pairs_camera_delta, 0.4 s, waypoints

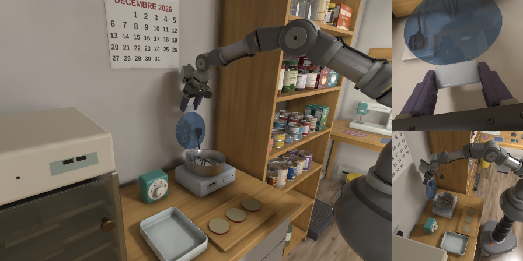R -32 -106 986, -33 71 62, -76 19 -62, 60. Camera 1439, 2 -95 -32

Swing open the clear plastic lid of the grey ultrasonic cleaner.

position x=-1 y=+0 z=+2 rotation rx=+0.4 ry=-0.1 rz=+0.3 grip=+18
